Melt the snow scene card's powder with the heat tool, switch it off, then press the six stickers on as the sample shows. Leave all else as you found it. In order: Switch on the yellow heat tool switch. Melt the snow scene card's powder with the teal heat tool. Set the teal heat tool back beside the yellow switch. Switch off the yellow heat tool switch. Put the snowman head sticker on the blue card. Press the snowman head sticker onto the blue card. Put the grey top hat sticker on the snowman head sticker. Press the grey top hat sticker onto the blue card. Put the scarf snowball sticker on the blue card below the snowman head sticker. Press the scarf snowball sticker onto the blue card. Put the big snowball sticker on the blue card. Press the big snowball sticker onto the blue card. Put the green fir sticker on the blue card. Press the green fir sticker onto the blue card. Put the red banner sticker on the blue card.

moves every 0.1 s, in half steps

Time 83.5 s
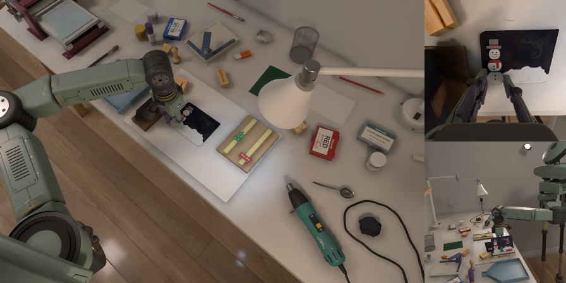C562 R463711384502600503574500433032e376651352

R500504500500500500510
R499502498
hold
R500500500
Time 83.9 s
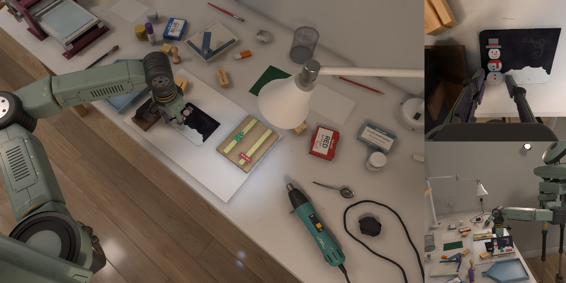C562 R463712384502600503574500433042e376651352

R501498502
R500488500
R504480499
R529486492502500499500
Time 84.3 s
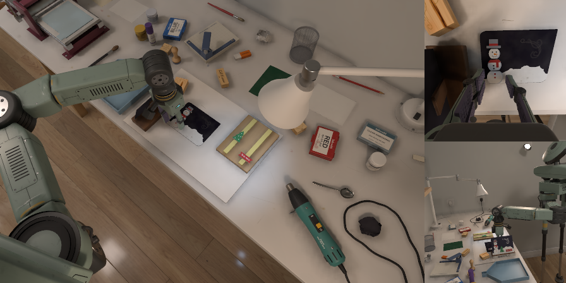C562 R463710384502600503574500433042e377650352

R551496487505500496500
R538504490
R512506496
R502506499
